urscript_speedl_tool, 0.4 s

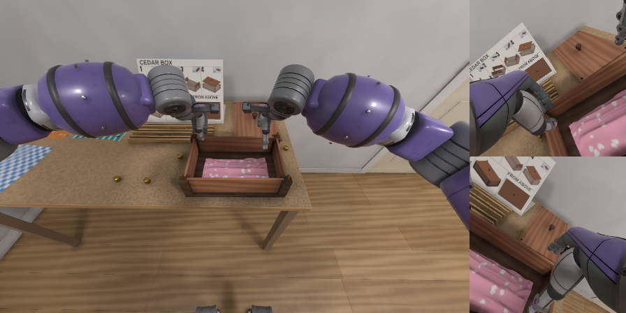R 92 338 393, 0 100 0, 1 0 100, 96, tips 15 -13 123, 21 103 125, 4 106 125, -13 107 122. L -106 337 394, 0 100 1, -1 1 -100, 18, tips 15 -30 124, 21 -64 125, 4 -64 125, -12 -63 122. Base. Head 0 49. Camera 523, 0 75 66, 100 0 0

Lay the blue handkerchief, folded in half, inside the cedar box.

speedl(in_tool([0.000, 0.000, 0.000, 0.00, 0.00, 0.00]), a=5) # right
rq_move(0) # right
set_thumb([0.000, 0.000, 0.000]) # right
set_index([0.000, 0.000, 0.000]) # right
set_middle([0.000, 0.000, 0.000]) # right
set_ring([0.000, 0.000, 0.000]) # right
speedl(in_tool([0.000, 0.000, 0.000, 0.00, 0.00, 0.00]), a=5) # left
rq_move(205) # left
set_thumb([0.000, 0.000, 0.000]) # left
set_index([0.000, 0.000, 0.000]) # left
set_middle([0.000, 0.000, 0.000]) # left
set_ring([0.000, 0.000, 0.000]) # left
set_base([0.000, 0.049, 0.000])
set_head([0.00, 0.00])
